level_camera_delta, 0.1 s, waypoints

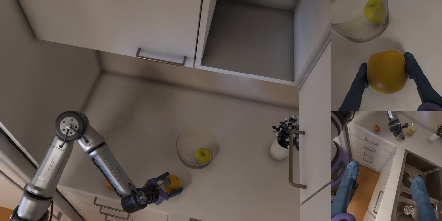R -198 777 -171, 16 59 79, 99 -12 -11, 100. L 25 1093 398, 60 62 51, 64 0 -77, 63. Camera 1136, 0 83 56, 100 0 0

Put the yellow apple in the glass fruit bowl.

R500500500 L500464500500500500490
